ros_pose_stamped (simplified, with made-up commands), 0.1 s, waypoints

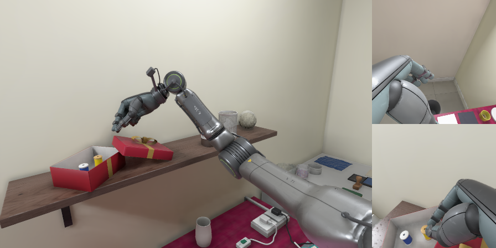R 746 -517 1496, 28 68 -68, 93 -38 0, 0, tips 18 48 148, 20 62 149, 8 52 85, -12 48 75, -25 47 68. L 435 419 1553, 51 -41 -76, -54 -84 10, 114, tips 18 13 147, 25 -124 148, 5 -124 149, -15 -125 145, -33 -123 122. Camera 315 48 1672, 31 -92 -25, -95 -31 -3
right_pose: {position: {x: 0.7464, y: -0.5173, z: 1.4964}, orientation: {x: -0.761, y: -0.512, z: -0.332, w: 0.222}}
right_gripper: {position: 0.0000}
right_thumb: {thumb_x: 0.0178, thumb_y: 0.0475, thumb_z: 0.1479}
right_index: {index_x: 0.0198, index_y: 0.0619, index_z: 0.1494}
right_middle: {middle_x: 0.0078, middle_y: 0.0516, middle_z: 0.0848}
right_ring: {ring_x: -0.0120, ring_y: 0.0481, ring_z: 0.0755}
right_little: {little_x: -0.0252, little_y: 0.0468, little_z: 0.0681}
left_pose: {position: {x: 0.4352, y: 0.4187, z: 1.5531}, orientation: {x: 0.905, y: -0.247, z: 0.318, w: 0.141}}
left_gripper: {position: 0.1142}
left_thumb: {thumb_x: 0.0179, thumb_y: 0.0126, thumb_z: 0.1470}
left_index: {index_x: 0.0251, index_y: -0.1241, index_z: 0.1484}
left_middle: {middle_x: 0.0048, middle_y: -0.1245, middle_z: 0.1491}
left_ring: {ring_x: -0.0149, ring_y: -0.1253, ring_z: 0.1447}
left_little: {little_x: -0.0334, little_y: -0.1230, little_z: 0.1224}

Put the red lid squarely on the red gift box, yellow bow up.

right_pose: {position: {x: 0.7431, y: -0.5237, z: 1.4964}, orientation: {x: -0.761, y: -0.512, z: -0.332, w: 0.222}}
right_thumb: {thumb_x: 0.0178, thumb_y: 0.0455, thumb_z: 0.1469}
right_index: {index_x: 0.0198, index_y: 0.0639, index_z: 0.1495}
right_middle: {middle_x: 0.0078, middle_y: 0.0523, middle_z: 0.0843}
right_ring: {ring_x: -0.0121, ring_y: 0.0474, ring_z: 0.0752}
right_little: {little_x: -0.0255, little_y: 0.0468, little_z: 0.0675}
left_pose: {position: {x: 0.4350, y: 0.4185, z: 1.5532}, orientation: {x: 0.904, y: -0.247, z: 0.318, w: 0.141}}
